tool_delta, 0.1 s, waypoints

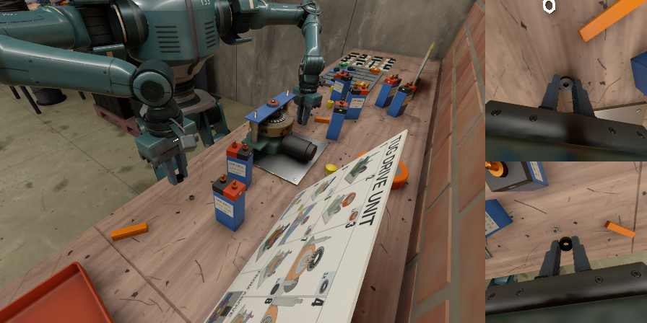R -141 344 364, 0 100 0, -60 0 -80, 19. L 240 435 784, 0 100 -1, 48 -1 -87, 21. Base. Camera 1315, 1 64 77, 100 -1 0

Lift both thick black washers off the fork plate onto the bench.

R498514560500500509481 L500500510500500500479 B499500500
